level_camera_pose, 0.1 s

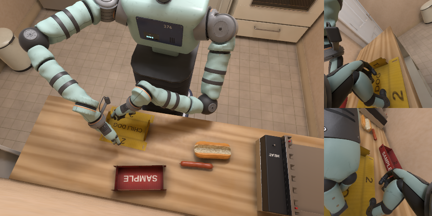R -210 810 251, -6 100 7, 63 9 -77, 26, tips 13 11 90, 14 62 90, 5 37 63. L -173 814 345, -4 100 -1, 94 4 34, 27, tips 13 -12 90, 13 -67 91, 5 -37 62. Camera 1703, -1 90 43, 100 1 0
R447703313494600507563509423026t500500500i500500500m500500500 L457703336496600499594504534027t500500500i500500500m500500500

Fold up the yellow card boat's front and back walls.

R448702314492599509563512423028t501500500i499505501 L457703335495600498594505533028t500501501m500500501
